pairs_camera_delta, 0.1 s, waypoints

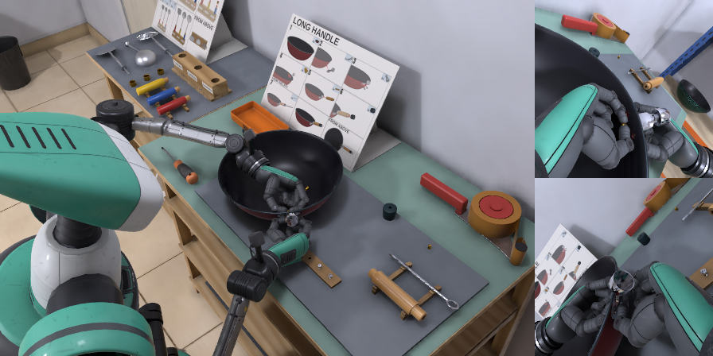R 50 91 1188, -7 -57 82, 100 -1 8, 0, tips 18 36 106, 19 55 108, 7 44 65, -10 43 58, -22 41 53. L 50 87 1186, 9 90 -42, -99 4 -13, 0, tips 17 -36 106, 21 -54 108, 7 -45 63, -10 -41 56, -22 -41 51. Base. Camera 952, -8 -73 -68

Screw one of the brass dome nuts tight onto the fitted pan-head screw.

R: position x=+0 y=+0 z=+1 rotation rx=-0.4 ry=-0.2 rz=+0.2 thumb thumb_x=+1 thumb_y=+5 thumb_z=-2 index index_x=+0 index_y=-3 index_z=-1 middle middle_x=+0 middle_y=+0 middle_z=+0 ring ring_x=+0 ring_y=+0 ring_z=+0 little little_x=+0 little_y=+0 little_z=+0 | L: position x=+0 y=+2 z=+0 rotation rx=-0.3 ry=+1.9 rz=-1.1 thumb thumb_x=+1 thumb_y=-8 thumb_z=-4 index index_x=+0 index_y=+9 index_z=-5 middle middle_x=+0 middle_y=+0 middle_z=+0 ring ring_x=-1 ring_y=-1 ring_z=-1 little little_x=+0 little_y=+0 little_z=+0 | base forward=+0 left=+0 turn_left=+0.0
